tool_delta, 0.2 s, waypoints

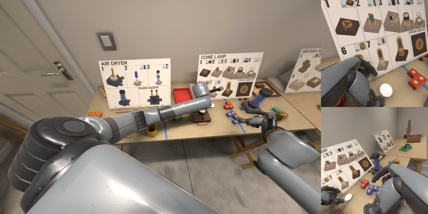R 390 416 270, -28 69 67, 92 0 38, 37, tips 17 9 123, 27 83 125, 6 43 75, -13 40 66. L 321 534 478, 52 85 -12, -7 -10 -99, 35, tips 17 -11 123, 27 -82 125, 6 -44 75, -13 -40 67. Base. Head 28 52. Camera 586, 0 79 62, 100 0 0

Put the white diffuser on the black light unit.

R499501500499500501501t500500500i500501500m500500499r500500500 L494499507500500500499t500500500i500500500m500500500r500500500 B500500500
